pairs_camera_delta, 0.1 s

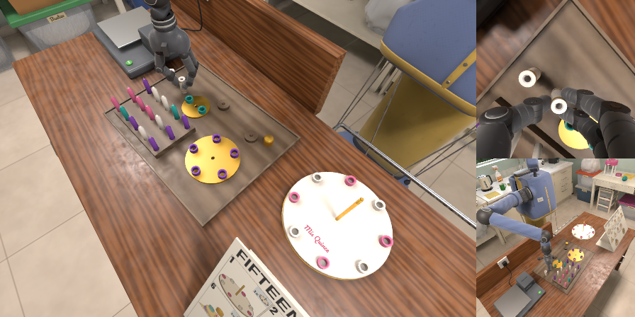R -186 -255 769, 1 50 86, 100 7 -6, 10, tips 0 -16 176, 15 17 178, -15 15 178. Camera 594, 0 -50 -86

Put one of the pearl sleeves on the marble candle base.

position x=+0 y=-9 z=-17 grip=-10 thumb thumb_x=+0 thumb_y=+6 thumb_z=-2 index index_x=+0 index_y=-5 index_z=-2 middle middle_x=+0 middle_y=-4 middle_z=-1
